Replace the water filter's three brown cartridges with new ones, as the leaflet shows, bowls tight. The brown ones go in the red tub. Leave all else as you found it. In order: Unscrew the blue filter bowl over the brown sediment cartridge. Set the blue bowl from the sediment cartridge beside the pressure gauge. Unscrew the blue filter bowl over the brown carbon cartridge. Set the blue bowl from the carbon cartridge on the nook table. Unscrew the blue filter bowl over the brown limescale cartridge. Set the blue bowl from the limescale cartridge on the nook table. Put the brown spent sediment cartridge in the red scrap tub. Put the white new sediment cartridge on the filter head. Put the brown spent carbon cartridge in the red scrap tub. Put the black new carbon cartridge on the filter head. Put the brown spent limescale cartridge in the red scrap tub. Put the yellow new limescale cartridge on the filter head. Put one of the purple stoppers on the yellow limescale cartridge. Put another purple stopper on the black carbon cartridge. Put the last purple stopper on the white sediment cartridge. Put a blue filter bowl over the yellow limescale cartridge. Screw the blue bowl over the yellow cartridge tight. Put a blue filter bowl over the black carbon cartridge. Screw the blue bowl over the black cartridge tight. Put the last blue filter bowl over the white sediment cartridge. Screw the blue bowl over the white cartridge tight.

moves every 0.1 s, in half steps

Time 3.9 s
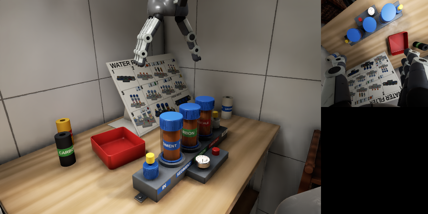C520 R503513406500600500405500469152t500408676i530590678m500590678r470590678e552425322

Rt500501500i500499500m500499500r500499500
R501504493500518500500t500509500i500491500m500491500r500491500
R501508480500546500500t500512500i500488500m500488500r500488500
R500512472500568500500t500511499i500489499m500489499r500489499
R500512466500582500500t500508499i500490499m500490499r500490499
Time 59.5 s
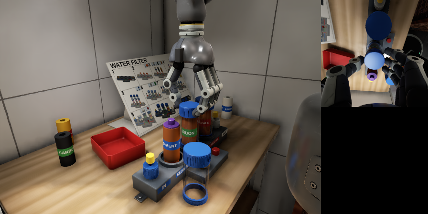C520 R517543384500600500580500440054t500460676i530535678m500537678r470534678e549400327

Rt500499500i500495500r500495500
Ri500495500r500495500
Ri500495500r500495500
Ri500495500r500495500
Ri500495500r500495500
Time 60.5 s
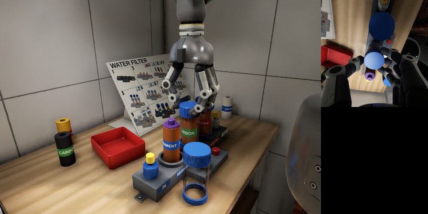C520 R517543384500600500588499453055t500459676i530524679m500538678r470521678e549400327

R500500500500418500500t500512498i500493498m500493499r500496499
R500500500500398500500t500525493i500486495m500487497r500491496
R499500502499392502500t500534488i500480493m500482495r500486494
R499500502499392502500t500532489m500482495
R500498500500392500500t500532489i500480493m500480495r500485494e534504515
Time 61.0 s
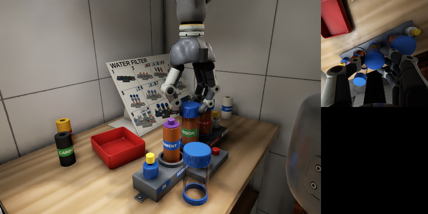C520 R517543384501600500588499547050t500463675i530523678m500536678r470519677e555401330

R499498502500390500500
R499498502499392502500
R497498500499392502500
R497498500499392502500
R497498500499390502500
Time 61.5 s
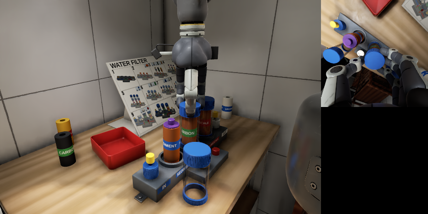C520 R517543384500600500503500600050t500462675i530523678m500536678r470519677e563402334

R497498497499390502500e535512521
R497498497498392499500
R497498497498392499500
R497498497497392500500
R498498496497394500500
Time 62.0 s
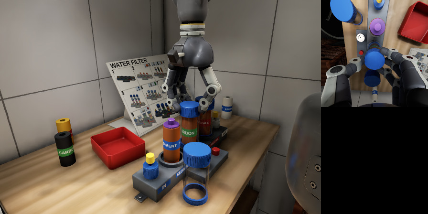C520 R517543384500600500415500552050t500462675i530523678m500536678r470519677e572405339

R498498496498394499500e532516518
R498498496498396499500
R498498496498398499500
R499498494500398500500
R499498494500396500500
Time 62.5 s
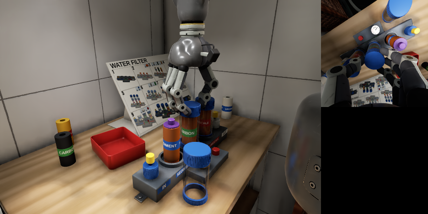C520 R517543384499600500410499456050t500462675i530523678m500536678r470519677e580409343

R501498496498398499500e526520516
R501498496500400497500
R501498496501402498500e529522519
R501498496500402500500
R503498497500416500500t500520495i500488497m500488498r500492498
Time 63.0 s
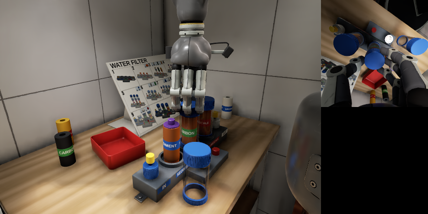C520 R516543384499600500484500401050t500462675i530523678m500536678r470518677e588415348

R503498497501454498500t500503500i500498500m500498500r500499500
R503498497501484498500t500499500i500501500m500501500r500501500
Rt500498500i500502500m500502500r500502500
R501496498500504500500t500497500i500504500m500504500r500504500e506502499
R501484498500516500500t500495500i500509500m500506500r500509500
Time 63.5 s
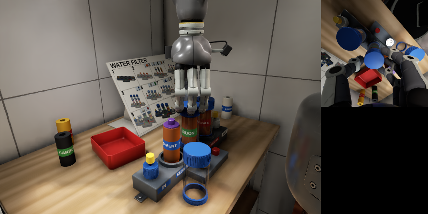C520 R516542384500600500495500400058t500458676i530526679m500539678r470522678e589416349

R501478498500536500500t500491500i500518500m500507500r500519500e487476479
R501482498500570500500t500493500i500515499m500503500r500519500e467464470
R500488500500594500500t500498500i500509499m500499500r500513500e466468472
R499494502500602500500t500503500m500498500
R502498501500602500500i500501500
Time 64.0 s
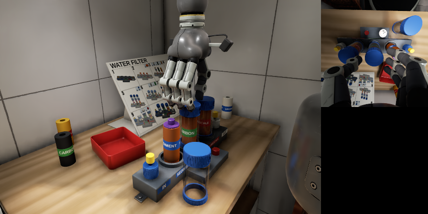C520 R517538384500600500427500432066t500453676i530542678m500542678r470541678e583409342

R500500500500602500500
R500500500500604500500
R500500500500602500500
R500500500500602500500
R500500500500604500500e477488487
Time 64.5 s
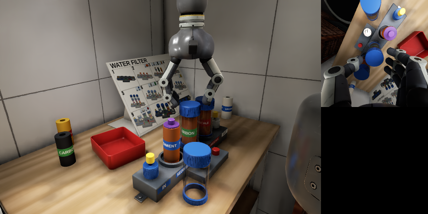C520 R517538384500600500403500525064t500455676i530542678m500542678r470542678e574404337

R500498500500606500500
R501500498500608500500
R500500500500608500500
R500500500500608500500
R500498500500606500500e477492484
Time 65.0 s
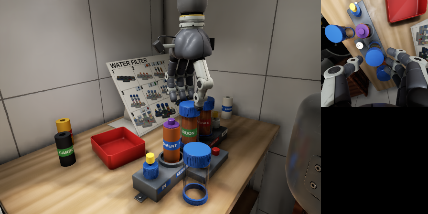C520 R517538384500600500473501596064t500455676i530542678m500542678r470542678e566401333

R501500498500606500500
R500500500501608498500
R500500500501608498500
R498500499500608500500
R500500500500606500500e480494489
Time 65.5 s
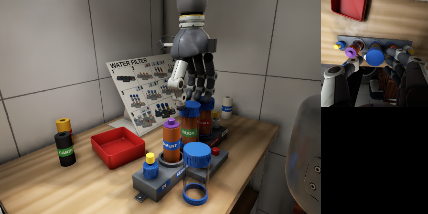C520 R517538384500600499570500571064t500455676i530542678m500542678r470542678e559399329

R500498500501606498500
R500500500501608498500
R500500500502608501500
R500502500502608501500
R501506498500604500500e479502493
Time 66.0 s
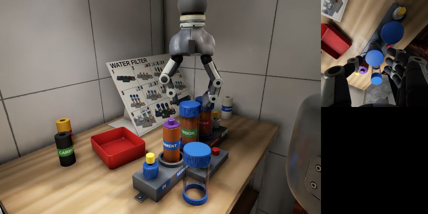C520 R517539384500600500597500475064t500455676i530542678m500542678r470542678e552398325

R500514500500582500500
R500520500500558500500t500504500i500497500m500496500r500497500
R500518500501532498500t500505500i500495500m500495500r500495500
R500510500501512498500t500505500m500495500
R500504500500504500500t500505500i500495500m500495500r500495500
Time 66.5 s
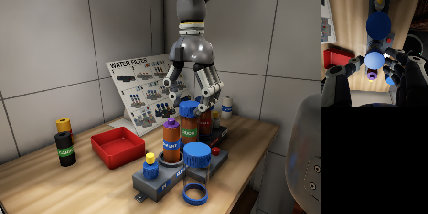C520 R517543384500600500580500440056t500459676i530538678m500538678r470537678e548400326

Rt500505500i500495500m500499500r500495500
Rt500500499i500495500r500495500
Ri500495500r500495500
Rt500499500i500495500r500495500
Ri500495500r500495500
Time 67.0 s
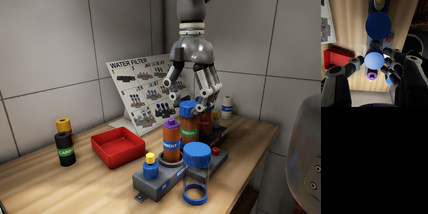C520 R517543384500600500580500440056t500459676i530531678m500539678r470530678e548400326

Ri500495500r500495500
Ri500495500r500495500
Ri500495500r500495500
Ri500495500r500495500
R500500500500496500500i500495500r500495500
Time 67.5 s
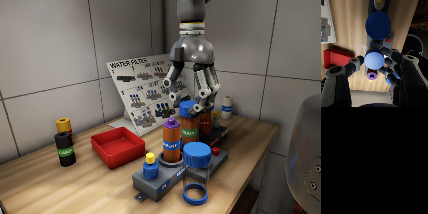C520 R517543384500600500580500440057t500459676i530524678m500539678r470523678e548400326

R500500500500474500500i500501500r500495500
R500498500500448500500i500501500r500495500
R500498500500420500500r500495500
R502498501500400500500r500495500e528502516
R500498503500394500500r500495500
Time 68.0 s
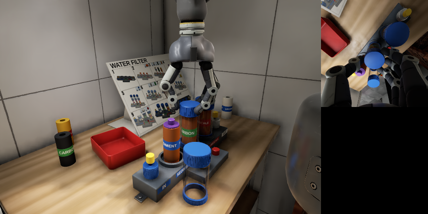C520 R517542383500600500600500505056t500459676i530526679m500538678r470517679e552400328

R500500503500392500500r500494500
R497500503500390500500r500494500
R496500502499390502500r500493499
R496500502499392502500r500492499e533508520
R494500501499392502500r500492499
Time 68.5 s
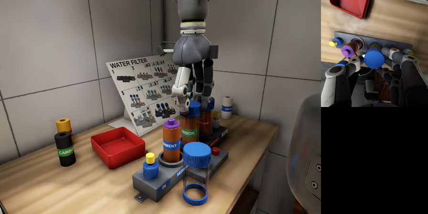C520 R518542384501600500546500589056t500458676i530526679m500538678r470514680e560401332

R494500501499390502500t500512498i500493498m500494499r500492497
R493500499500390500500t500524493i500486495m500487497r500488493
R493500496499390502500t500534488i500480493m500482495r500483491
R493500496499390502500m500483496r500483492e533512520
R493498496499392502500t500532489i500480493m500482496r500482492e533514520
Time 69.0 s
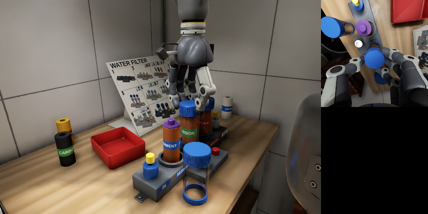C520 R517542385500600500445500584050t500462675i530525678m500536678r470512678e568403336

R494498495499392502500e532514518
R494498492498392499500e530514517
R494498492498394499500
R496498492497396500500
R498498490498396499500
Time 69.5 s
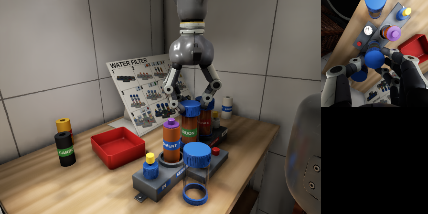C520 R517542385500600500400500496050t500462675i530525678m500536678r470512678e577407341

R499498492498396499500
R500498490498396499500
R502498491498398499500
R502498494500398500500e530520517
R500500497500400500500
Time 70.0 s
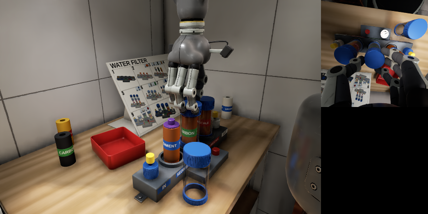C520 R516542384500600500449500414050t500462675i530525678m500536678r470511678e584412345

R501500498498406499500
R500498500498426499500i500479493r500484494
R500496500498456499500
R500496500500480500500
hold
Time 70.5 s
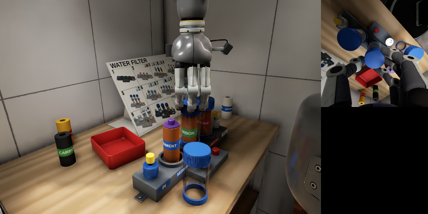C520 R517541384500600500495500400050t500462675i530525678m500536678r470511678e588414347

R500498500t500530490i500480493m500483496r500485493
Rt500524493i500483495m500486497r500488495
Rt500522494i500484495m500487497r500489495
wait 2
R501466498
R501432498
R500412500t500526492i500483494m500486497r500488495e512466458
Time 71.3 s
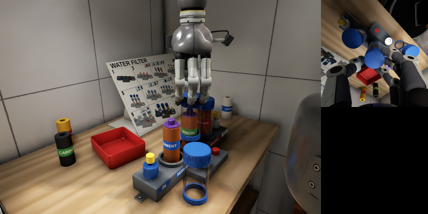C520 R517534384500600500495500400051t500462675i530525678m500536678r470511678e589411343

R500406500t500529491i500481494m500484496r500486494e510468456
R500404500498504499500t500532489i500479493m500482496r500484493e505466453
R503406500498512499500
R519420502500536500500r500485493
R540438508500566500500
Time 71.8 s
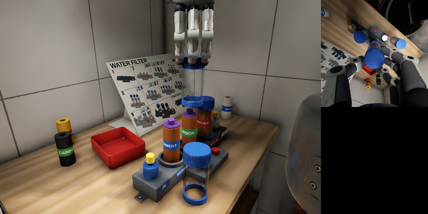C520 R518509384500600500481500402050t500462675i530525678m500536678r470511678e590401328

R565460509497588500500
R580480509497602500500
R583496509499608502500
R579508511500610500500
R574520512500608500500e489488470
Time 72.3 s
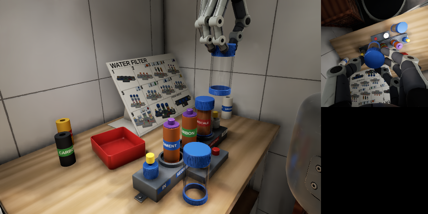C520 R539504386499600500408499460050t500462675i530525678m500536678r470511678e588392311

R568532509500606500500e493492481
R557542506500602500500e493496496
R546550504501596498500e496502507
R535560505503590500500
R529568503503588500500
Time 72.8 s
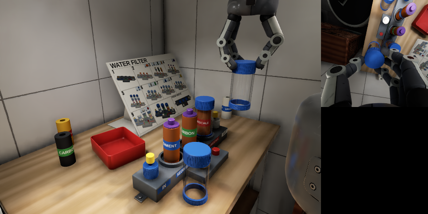C520 R554517388499600502415498553050t500462675i530525678m500536678r470511678e587393312

R522572502503584500500
R514580501503578500500
R510588500501572498500
R506588499501564498500
R503582500503552500500
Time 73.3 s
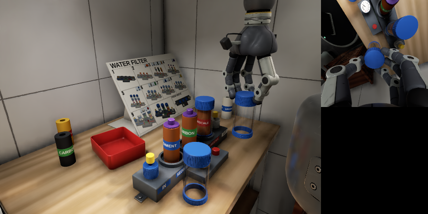C520 R558540389501600502472498596050t500462675i530525678m500536678r470510678e585398326

R500568500503536500500
R498548499502516501500r500486494
R498534499500504500500
R500526500
R500520500
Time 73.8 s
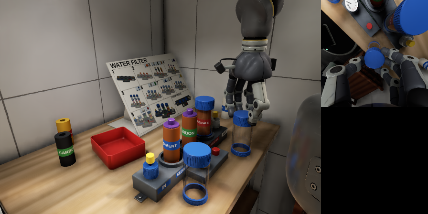C520 R558554389502600502489498599050t500462675i530525678m500536678r470511678e584404336

hold
hold
hold
R500500500
hold
R500500500
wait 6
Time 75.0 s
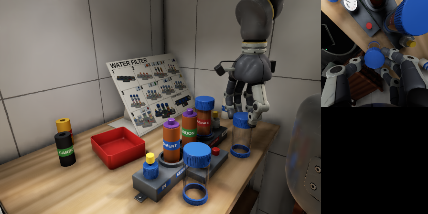C520 R558554389502600503489497599050t500462675i530525678m500536678r470511678e583405336

R500502500500502500500t500516496i500489497m500491498r500493498
R498502499502506501500t500499500i500499500m500499500r500499500
R498502499t500499500i500501500m500501500r500501500
Rt500498500i500503500m500503500r500503500
Rt500498500i500504500m500504500r500504500
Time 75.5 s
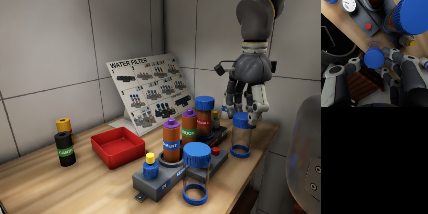C520 R558554389501600503491497600055t500460675i530527679m500538678r470512679e583404336

Rt500493500i500512499m500508500r500513499
Rt500487500i500520499m500511500r500525499
Rt500491500i500518499m500507500r500535498
Rt500497501i500508500m500501500r500524500
Rt500503500i500501500m500497500r500511500
